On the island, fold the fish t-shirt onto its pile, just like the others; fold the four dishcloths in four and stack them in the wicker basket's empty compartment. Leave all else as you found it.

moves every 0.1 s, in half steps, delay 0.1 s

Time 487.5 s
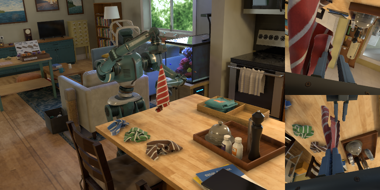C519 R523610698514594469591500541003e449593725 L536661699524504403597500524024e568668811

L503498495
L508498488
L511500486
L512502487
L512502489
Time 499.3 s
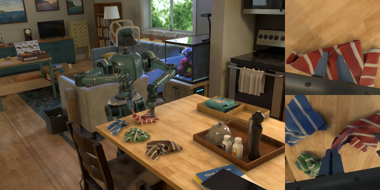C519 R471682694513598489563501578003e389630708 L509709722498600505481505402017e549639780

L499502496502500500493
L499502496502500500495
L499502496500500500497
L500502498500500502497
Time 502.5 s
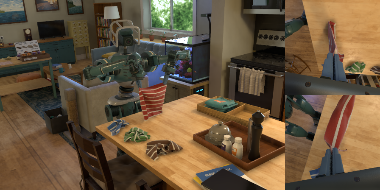C519 R488647711523591535588496452003e405617706 L532651743466593482545499411002e580618819

R515468515513530493500 L518456519497488507500
R515468515511530494500 L520456520497488505500
R514466518511530494500 L518456521497488505500e506486531
R514466518511530494500 L518456519497488507500e504482532
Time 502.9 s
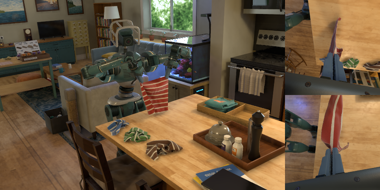C519 R492639715536586536574498433003e402616707 L536641747464590476553499415002e581616826

R515468515511530492500 L520458518499488506500
R515470513511528492500e483486507 L520460517499490504500
R508482509507518496500 L511476512498494502500
L503492504
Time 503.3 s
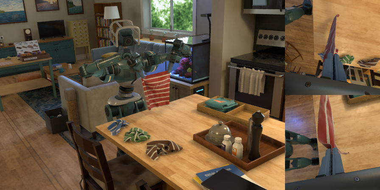C519 R494633718546582534559500420003e399613708 L539634751463589473559500419002e582613831

hold
hold
hold
hold
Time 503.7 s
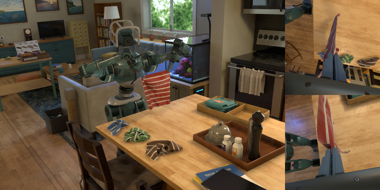C519 R494633718546582534559500419003e399614708 L540633751463589473559500419002e582613831

hold
L502500502
hold
L500500500
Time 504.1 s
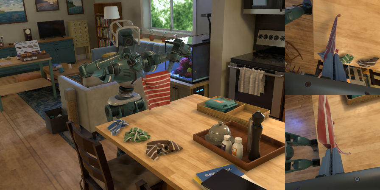C519 R494633718546582534559500420003e399614708 L540633751463589473559500419002e582613832

hold
hold
hold
hold
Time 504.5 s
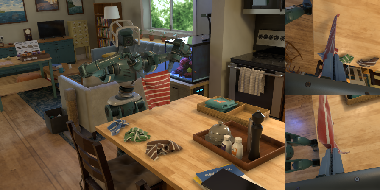C519 R494633718546582534559500420003e399614708 L540634751463589473559500419002e582613831

hold
hold
hold
hold
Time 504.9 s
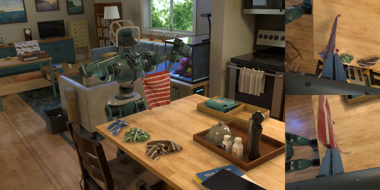C519 R494633718546582534559500420003e399614708 L540634751463589473559500419002e582613831

hold
hold
hold
hold
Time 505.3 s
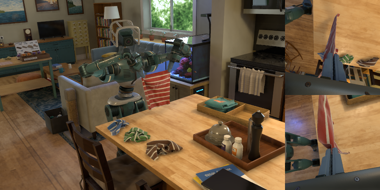C519 R494633718546582534559500420003e399614708 L540634751463589473559500419002e582613831

hold
hold
hold
hold
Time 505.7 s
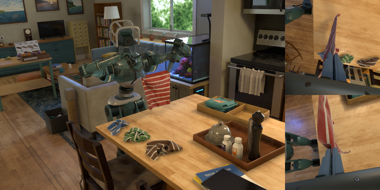C519 R494633718546582534559500420003e399614708 L540634751463589473559500419002e582613831

hold
hold
hold
hold
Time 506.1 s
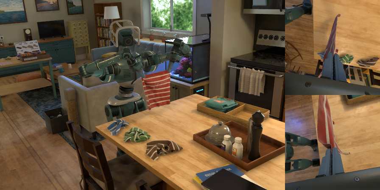C519 R494633718546582534559500420003e399614708 L540634751463589473559500419002e582613831

hold
hold
hold
hold
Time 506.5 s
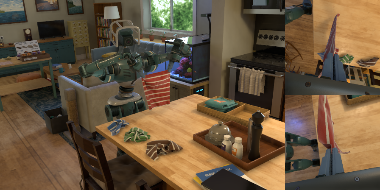C519 R494633718546582534559500420003e399614708 L540634751463589473559500419002e582613831

R498500502 L498500502
R490502510503500495500 L493502514498500502500
R481504518506500491500 L487504525
R476504523508500490500 L485506529
R474504525506500491500 L486506531500500502500
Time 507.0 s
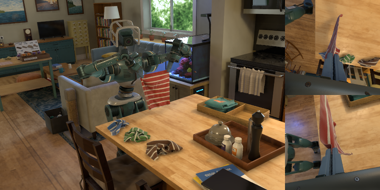C519 R491634721550578537559500419003e393617709 L537634755462588472559500419002e583615835

R476506525506500491500 L484506532498500502500
R476506523508500490500 L484504532498500502500
R476504523508500490500 L485504529
R478504521506500491500 L487504527500500502500
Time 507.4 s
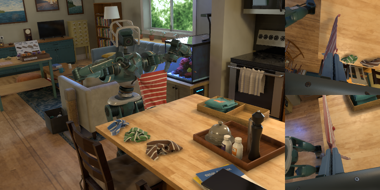C519 R485635727556572541559500419003e384621711 L534636762461587471559500419002e584616841

R486504513 L491504518
hold
R500500500502500500500 L502500500500500500500
hold
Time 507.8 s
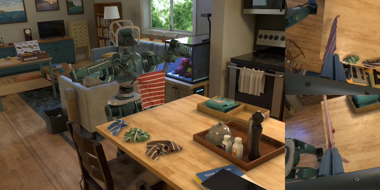C519 R484636729558569543559500419003e381622712 L533636765460587471559500419002e584617843

hold
hold
hold
hold
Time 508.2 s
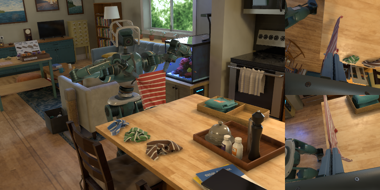C519 R484636729558569543559500419003e381622712 L533636764460587471559500419002e584617843

hold
hold
hold
hold
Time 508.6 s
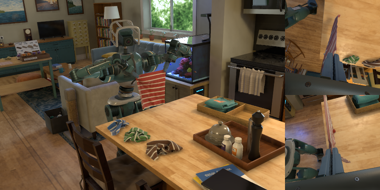C519 R484636729558569543559500419003e381622712 L533636764460587471559500419002e584617843

hold
hold
hold
hold
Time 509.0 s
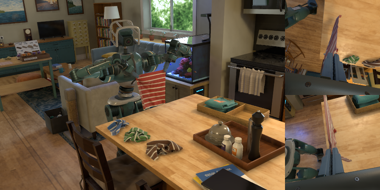C519 R484636729558569543559500419003e381622712 L533636764460587471559500419002e584617843

hold
hold
hold
hold
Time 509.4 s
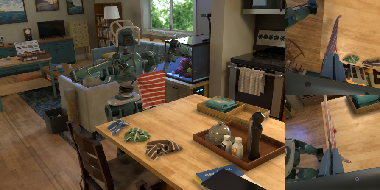C519 R484636729558569543559500419003e381622712 L533636764460587471559500419002e584617843

hold
hold
hold
hold
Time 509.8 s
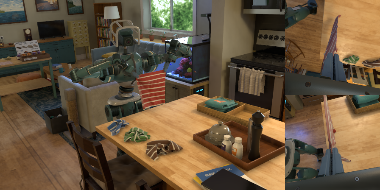C519 R484636729558569543559500419003e381622712 L533636764460587471559500419002e584617843

hold
hold
hold
hold
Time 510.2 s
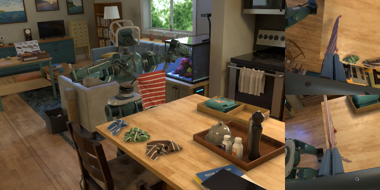C519 R484636729558569543559500419003e381622712 L533636764460587471559500419002e584617843

R513498483 L513500485e499494496
R528498468 L529500470
R535500462 L535500462
R533500463 L535500462
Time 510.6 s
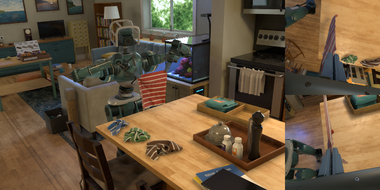C519 R489635723558569543559500419003e387622710 L538636759460587471559500419002e584617840

R532498465 L534498465
R532498465 L532498465
R534498465500500500500 L534498465
R534498465 L533500463
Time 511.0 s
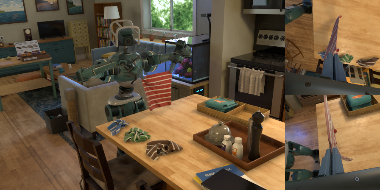C519 R496635715558569543559500419003e395621707 L545636751460587471559500419002e583617834

R532498465e537490493 L531500463e493494477
R531498463e538488495 L532500465
R534496465 L532498465
R534500465 L533500463
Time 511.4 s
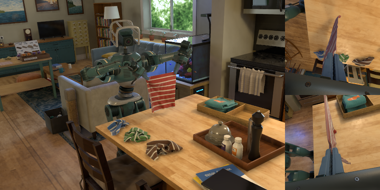C519 R504635707558569543559500420003e404619706 L552635743460587471559500419002e582616828

R531504463 L531504463
R529508462 L528508464
R527510462500500500500 L527510462
R527510462 L529512460
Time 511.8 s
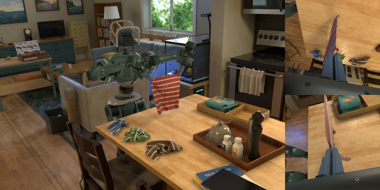C519 R510636699558569543559500420003e413620705 L559637735460587471559500419002e580617820

R527510462 L529512462
R529510462 L527510462e483494465
R529510462 L527510462
R526512466 L526512464
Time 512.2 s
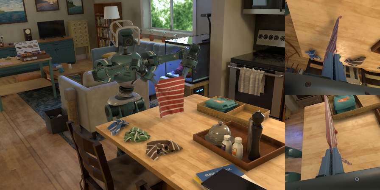C519 R516639690558570543559500420003e423620705 L565639726460587471559500419002e576616812

R511522486498500498500 L511524484
R495532505497500496500 L495532507498500498500
R487534515497502496500e460512494 L489534516495498497500
R487534517495502497500 L487534519495500497500
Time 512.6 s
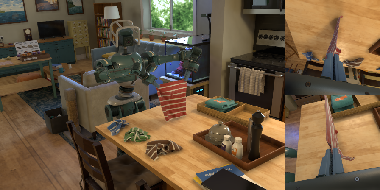C519 R517645690559569542559498419003e421623704 L566645726461587469559497419002e577620813

R482534522 L482534524495500497500
R477534529496500499500 L478530531
R472530536496500499500 L475526538498500498500e519510545
R472528536496500499500 L473526538498500498500e517510544
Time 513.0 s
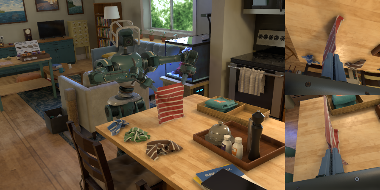C519 R512652696560570539559494419003e411626704 L561653732463587467559494420002e582624823

R474530534 L474530536498500498500e514512540
R474530534498500498500 L474530536498500498500e512514540
R474530536496500499500 L474528536498500498500e510510541
R472530536 L474528536498500498500
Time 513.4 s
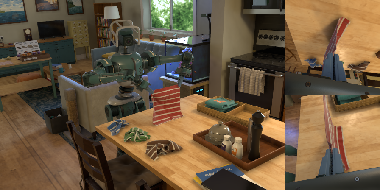C519 R506659704561570537559492420003e401629705 L555659740464587465559492420002e585626832

R474530534498500498500 L474528536496500499500
R474530534496500499500 L476528535498500498500
R472526536 L475526538498500498500
R472524536498500500500 L473524538498500498500
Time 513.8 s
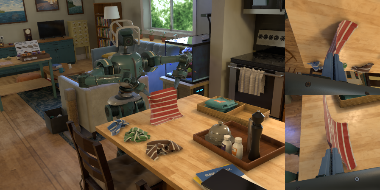C519 R500665712562570536559489420003e393631707 L549666748466586463559489420002e586629840

R474522536 L474522536
R472522536498500500500 L475522538500502498500
R472522536 L475522538
R472524536498500500500 L473522538500500498500e500500531
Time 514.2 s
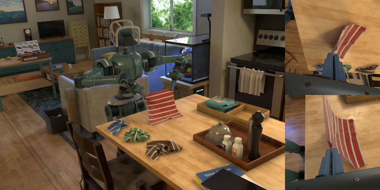C519 R494670721562571535559488420003e386633709 L543671756466586462558488420002e586631847

R472524536 L472520536498500498500
R472522534498500500500 L474520536
R472522534 L475522538
R474522534498500498500e474500513 L476520535
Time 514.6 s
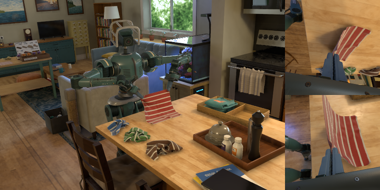C519 R488675729562571534559487420003e379634712 L537675764467586461558486420002e586632854

R484514522e485498509 L486512521498500500500
Re497498505 L495504507
hold
hold
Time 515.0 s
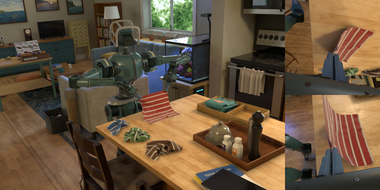C519 R486677731562571533558486420003e377634713 L535677767467586461558486420002e586633856

hold
hold
R504502489507502507500 L507504486507502503500
R506504478514504511500 L513508473514504507500
R507506474516504511500 L514508467518504511500
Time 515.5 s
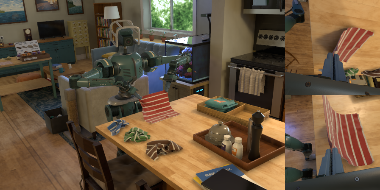C519 R487677730561571535558491419003e379634712 L536677765465586464558490419002e586633852

R508506476516504511500 L514506467516504511500
R506506476514504511500 L514506469516504511500
R508508476514504511500 L514508469516504511500
R513512473512504510500 L516514468512502508500
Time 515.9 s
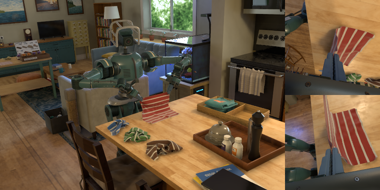C519 R488678724556572542556506417003e384635710 L539679758456587477555506417002e586634840

R517516470510502508500 L519518470509500506500
R519520470508500509500 L521520471509500506500
R519520472508498509500 L521520471509500506500e495502462
R519520470507500507500e538504488 L520520469509500504500
